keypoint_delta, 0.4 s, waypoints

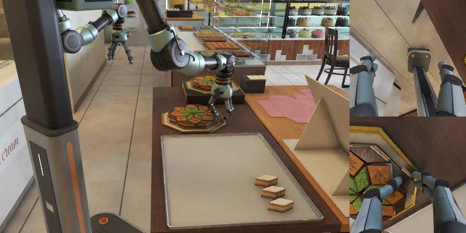R 197 511 1154, -1 100 0, 81 0 -59, 22, tips 0 -20 146, 12 17 146, -12 21 147. L -275 344 1489, 0 100 0, 80 0 -60, 126, tips 0 75 145, 12 -74 147, -12 -74 147. Base. Camera 546, 0 41 91, 100 -1 0

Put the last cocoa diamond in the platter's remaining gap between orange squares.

R499503500504501499496500504t500501500i500502500m500500500 L500500500500500499500500499 B500500500
